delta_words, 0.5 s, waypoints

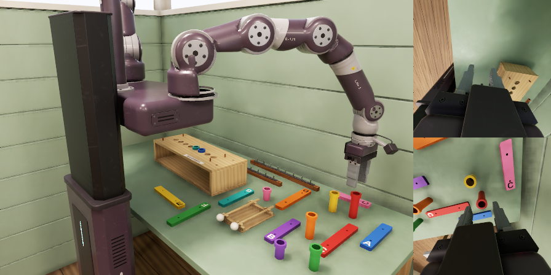R 462 411 878, 0 100 1, 81 -1 59, 48. L -381 281 1338, 0 100 0, 80 0 59, 37. Base. Camera 1298, 0 30 95, 100 0 0

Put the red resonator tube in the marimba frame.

R right 2 down 37 near 7 tipaway 0 L left 1 B500500500
